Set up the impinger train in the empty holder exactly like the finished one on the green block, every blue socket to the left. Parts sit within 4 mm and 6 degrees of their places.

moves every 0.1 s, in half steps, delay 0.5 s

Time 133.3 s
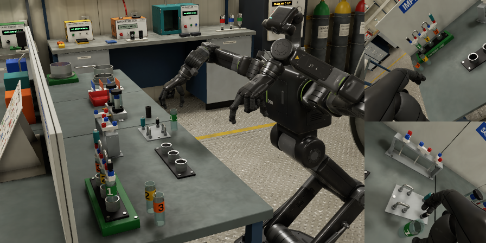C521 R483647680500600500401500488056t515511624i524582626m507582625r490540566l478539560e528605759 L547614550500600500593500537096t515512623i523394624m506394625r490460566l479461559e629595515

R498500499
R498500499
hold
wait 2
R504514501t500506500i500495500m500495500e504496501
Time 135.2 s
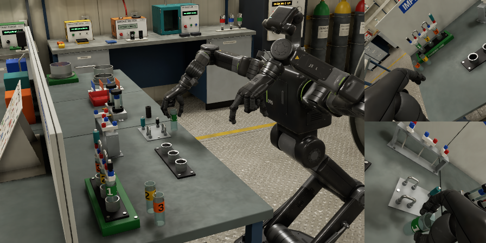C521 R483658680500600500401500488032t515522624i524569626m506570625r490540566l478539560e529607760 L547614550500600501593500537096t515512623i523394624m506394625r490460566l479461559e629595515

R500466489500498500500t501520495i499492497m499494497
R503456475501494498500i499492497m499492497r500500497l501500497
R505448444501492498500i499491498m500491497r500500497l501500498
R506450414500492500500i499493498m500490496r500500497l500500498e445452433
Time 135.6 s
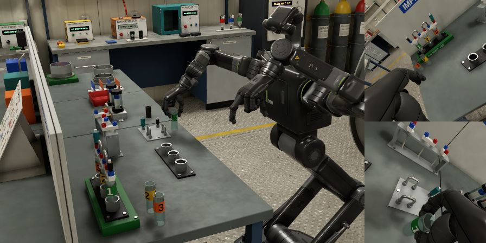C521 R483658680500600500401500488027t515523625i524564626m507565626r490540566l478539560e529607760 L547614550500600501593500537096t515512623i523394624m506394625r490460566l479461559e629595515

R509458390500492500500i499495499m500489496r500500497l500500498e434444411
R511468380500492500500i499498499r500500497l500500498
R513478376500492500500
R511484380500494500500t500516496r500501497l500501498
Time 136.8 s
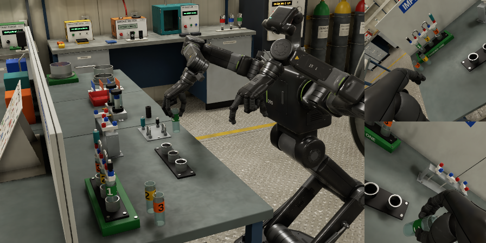C521 R487643636501600500403501476021t516527624i523559624m506567626r490541557l479541553e507590721 L547614550500600501593499537096t515512623i523394624m506394625r490460566l479461559e629595515

R512502382499492502500e515510386
R510508392499492502500e518516400
R508512415497492501500e518512421
R505516444497494501500e512516449
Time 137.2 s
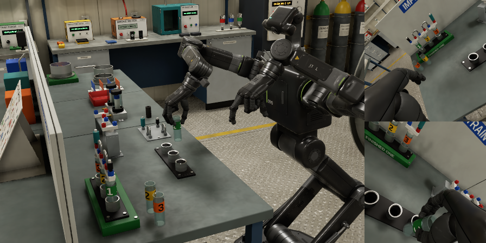C521 R489642611500600501404501471021t515527624i523559624m506567626r490542557l478541551e504588698 L547614550500600501593499537096t515512623i523394624m506394625r490460566l479461559e629595515

R502510473e506512474
Re502508490
hold
hold
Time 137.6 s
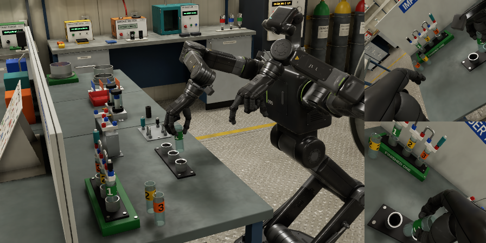C521 R491643588501600501406501466021t515527624i523559624m506567626r490542556l478541551e507590676 L547614550500600501593499537096t515512623i523394624m506394625r490460566l479461559e628595515

hold
Rt499515496i500498500r500501500
R502498505500498500500
R502498507
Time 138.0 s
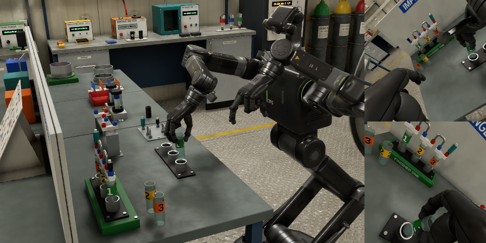C521 R491646580500600500407500464021t515527624i523559624m506567626r490542556l478541551e508592669 L547614550500600501593499537096t515512623i523394624m506394625r490460566l479461559e628595515

hold
hold
hold
R503502499501500503500
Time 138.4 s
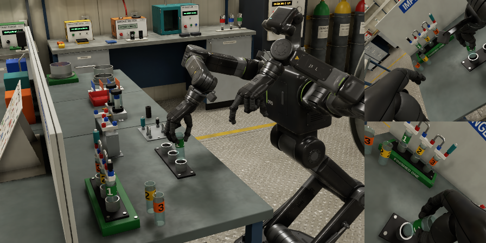C521 R491645580500600500407500464021t515527624i524559625m506567626r490543556l478541551e508592669 L547614550500600501593499537096t515512623i523394624m506394625r490460566l479461559e628595515

R503506497
R505510493502500505500
R504512495502500505500
R503522497i499499499m499487494
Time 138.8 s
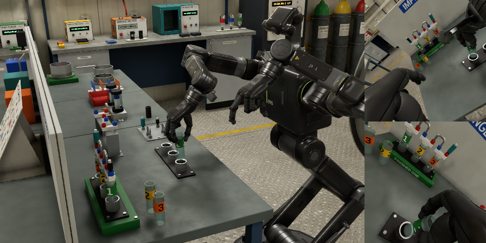C521 R491645581500600500407500463021t515527624i524559625m506567626r490543556l478541551e508592670 L547614550500600501593499537096t515512623i523394624m506394625r490460566l479461559e628595515

R501532503
R501536503
R501532503e498514493
R501524503e500508494
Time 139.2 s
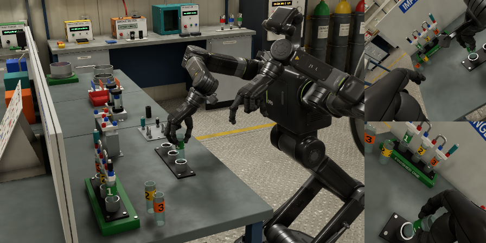C521 R492647579498600501407499463021t515527624i524559625m506567626r490543556l478541551e508592668 L547614550500600501593499537096t515512623i523394624m506394625r490460566l479461559e628595515

R501516503t499512496i500500501m501488495
R501506503t499510498i501501501m501489496r500500499
Rt498510497
Rt499512497i500499500
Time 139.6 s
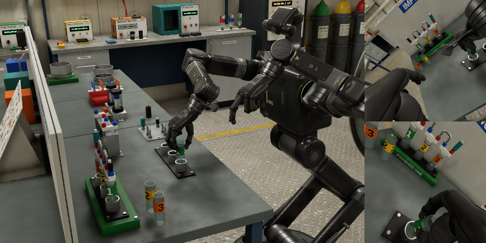C521 R492653579497600502407498463021t515527624i523560624m505567625r490543556l478541551e508595667 L547614550500600501593499537096t515512623i523394624m506394625r490460566l479461559e628595515

Rt499514496i499494498m499490496
Rt499516496m499489496
Rt500508498i500498499m500494498
Rt501500500i500502501m501500500
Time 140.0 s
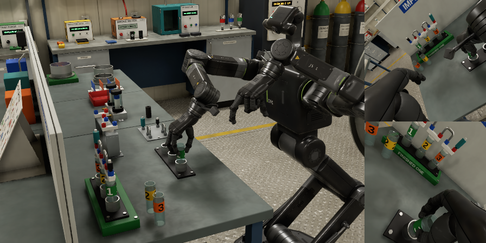C521 R492656579497600502407498463022t515526624i524560625m507566625r490543556l478541551e508596666 L547614550500600501593500537096t515512623i523394624m506394625r490460566l479461559e629595515

Rt500499500i500503501m500501500
R501500503t500498500i500503500m500502500
R501494503t500498500i500503500m500502500
R501484503t500497500i500504500m500503500
R501468503t500492500i500513500m500508500r500499504l500500502
R503454503t500487500i500518500m500513500r500499503l500499503
R501444503i500516500r500498507l501498506
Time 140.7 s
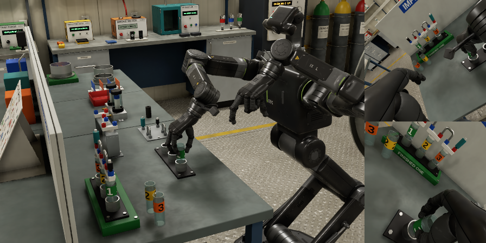C521 R492656579497600502407498463024t515525624i524560625m507568625r490543556l478541551e508596666 L547614550500600501593499537096t515512623i523394624m506394625r490460566l479461559e629595515

R501444503t500494500r500499504
R501448503m499502500l500500503
R501452503r500500502l500500502e510474497
R501462503r500500502l500500502e509476499
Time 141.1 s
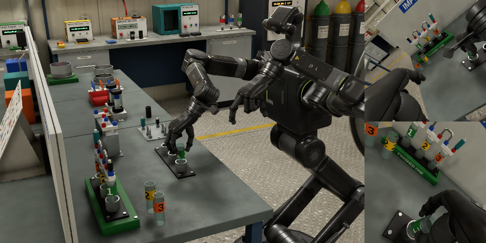C521 R492654579497600502407498463033t515521624i524566625m507572625r490543556l478541551e508596667 L547614550500600501593499537096t515512623i523394624m506394625r490460566l479461559e629595515

R501478503
Rr500500502
Rl501500501
hold
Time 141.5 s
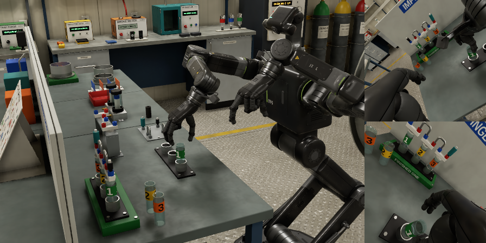C521 R492643579497600502407498463056t515511624i524582625m506582625r490541562l478540557e509590667 L547614550500600501593499537096t515512623i523394624m506394625r490460566l479461559e629595515

B501500501
B508497507
B522492519
B537487532
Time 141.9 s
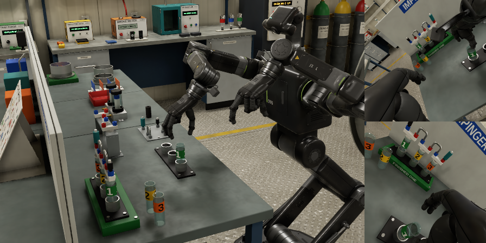C521 R492639579497600502407498463056t515511624i524582625m506582625r490541565l478539559e510588667 L547614550500600501593499537096t515512623i523394624m506394625r490460566l479461559e628595515

B547485540
B551484543
B547485540
B536488532
